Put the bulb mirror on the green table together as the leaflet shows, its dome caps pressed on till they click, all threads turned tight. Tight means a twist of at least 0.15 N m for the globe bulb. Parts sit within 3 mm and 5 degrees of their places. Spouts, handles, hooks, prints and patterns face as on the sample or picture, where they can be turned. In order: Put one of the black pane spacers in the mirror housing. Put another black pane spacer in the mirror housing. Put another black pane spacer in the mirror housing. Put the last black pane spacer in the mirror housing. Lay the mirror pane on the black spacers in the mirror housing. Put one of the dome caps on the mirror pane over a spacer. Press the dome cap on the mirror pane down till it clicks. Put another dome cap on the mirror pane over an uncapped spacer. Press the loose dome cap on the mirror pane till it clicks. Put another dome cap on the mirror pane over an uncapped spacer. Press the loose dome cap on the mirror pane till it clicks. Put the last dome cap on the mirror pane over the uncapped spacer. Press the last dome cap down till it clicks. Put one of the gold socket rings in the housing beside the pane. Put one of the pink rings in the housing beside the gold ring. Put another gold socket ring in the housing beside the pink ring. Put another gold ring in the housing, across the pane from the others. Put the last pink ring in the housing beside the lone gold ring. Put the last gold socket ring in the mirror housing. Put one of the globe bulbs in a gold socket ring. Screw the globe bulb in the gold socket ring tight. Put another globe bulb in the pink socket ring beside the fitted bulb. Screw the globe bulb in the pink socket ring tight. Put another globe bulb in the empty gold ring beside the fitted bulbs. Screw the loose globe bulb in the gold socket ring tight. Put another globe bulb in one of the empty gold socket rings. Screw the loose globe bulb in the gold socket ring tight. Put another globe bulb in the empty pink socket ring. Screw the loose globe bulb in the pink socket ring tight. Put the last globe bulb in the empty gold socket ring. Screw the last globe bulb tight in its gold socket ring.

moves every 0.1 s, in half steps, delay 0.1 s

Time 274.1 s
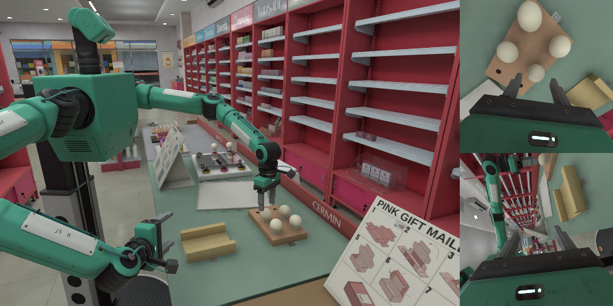C518 R454614421531516594499599483074e370543352 L532636489499600500433500426060e480548558

hold
L500498502
L500506502
L500520502
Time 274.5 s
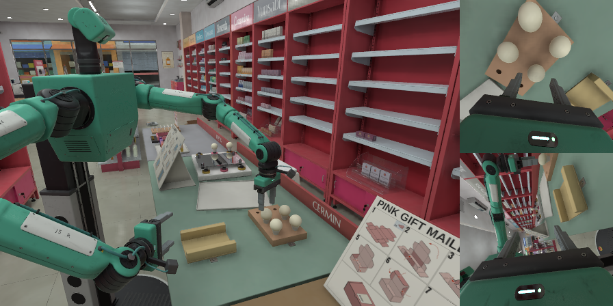C518 R454614421531516594499599483074e370543352 L533637488499600500433500426060e480549558

L500532502
L498538502
L498538502
L498534502e492524476
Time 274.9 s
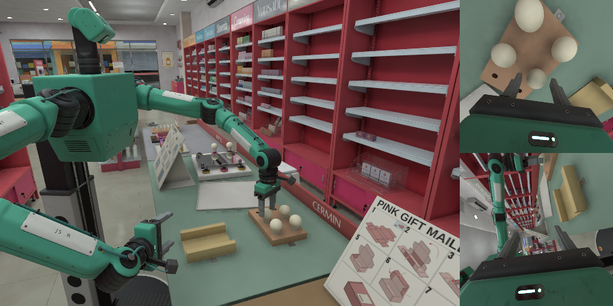C518 R454615421531516594499599483074e370543352 L533645488499600500433500426060e478555556

L500522502
hold
hold
L495498503500500500495
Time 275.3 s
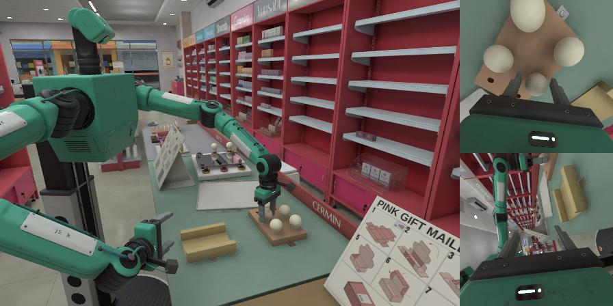C518 R454614421531516594499599483074e370543352 L533648488500600500433500426060e478556554

hold
L498498502500500500495
hold
L498496502500500500495
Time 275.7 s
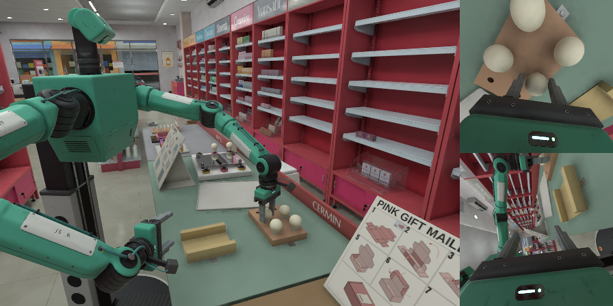C518 R454614421531516594499599483074e370543352 L533648488499600501433500426052e478556554

hold
L497498504500500500495
hold
L498498502498500500495
